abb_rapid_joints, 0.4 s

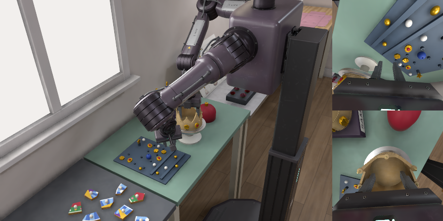R joints 93 2 -128 101 -52 -4 75, 352 8 120, 0 0 -100, -93 -38 0, 70. L joints 49 67 -99 113 -23 -17 67, 356 171 74, 23 -41 -88, 75 65 -10, 29. Torso joints 858. Base. Camera -296 1084 966, 49 -68 -54, -83 -56 -5
T_ROB_R: MoveAbsJ [92.8,1.7,-128.1,100.5,-52.0,-3.9,74.5], vmax, fine, tool0;
T_ROB_R: g_MoveTo 70.2;
T_ROB_L: MoveAbsJ [48.7,66.8,-99.1,113.3,-22.7,-17.4,66.9], vmax, fine, tool0;
T_ROB_L: g_MoveTo 29.4;
Set_torso [857.7];
Set_base [0.0,0.0,0.0];

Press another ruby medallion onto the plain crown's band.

T_ROB_R: MoveAbsJ [92.8,1.6,-128.1,100.7,-52.0,-4.1,74.7], vmax, fine, tool0;
T_ROB_L: MoveAbsJ [50.7,58.9,-95.9,104.5,-39.7,-28.2,87.3], vmax, fine, tool0;
Set_base [0.1,0.0,0.0];
